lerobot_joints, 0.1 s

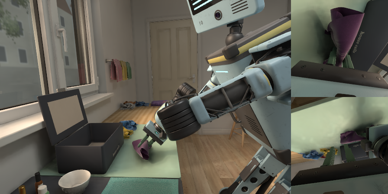R joints 57 24 -53 137 8 -112 59, 429 -111 121, 62 1 -79, -1 100 0, 30. L joints 95 16 -100 104 23 -84 8, 526 12 40, 68 0 -73, 73 0 68, 19. Torso joints 409. Base. Camera 390 794 389, 14 -98 -14, -99 -13 -5
{"right_j1.pos": 56.7, "right_j2.pos": 24.0, "right_j3.pos": -53.3, "right_j4.pos": 137.0, "right_j5.pos": 8.3, "right_j6.pos": -112.4, "right_j7.pos": 59.4, "right_grip.pos": 27, "left_j1.pos": 95.0, "left_j2.pos": 15.7, "left_j3.pos": -99.9, "left_j4.pos": 103.7, "left_j5.pos": 22.9, "left_j6.pos": -84.2, "left_j7.pos": 7.8, "left_grip.pos": 17, "t1.pos": 408.9, "forward.pos": 0.0, "left.pos": 0.0, "turn_left.pos": 0.0}

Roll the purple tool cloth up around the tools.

{"right_j1.pos": 56.7, "right_j2.pos": 24.0, "right_j3.pos": -53.3, "right_j4.pos": 137.0, "right_j5.pos": 8.3, "right_j6.pos": -112.4, "right_j7.pos": 59.4, "right_grip.pos": 27, "left_j1.pos": 94.2, "left_j2.pos": 15.9, "left_j3.pos": -100.1, "left_j4.pos": 105.7, "left_j5.pos": 22.4, "left_j6.pos": -85.8, "left_j7.pos": 8.8, "left_grip.pos": 16, "t1.pos": 408.9, "forward.pos": 0.0, "left.pos": 0.0, "turn_left.pos": 0.0}
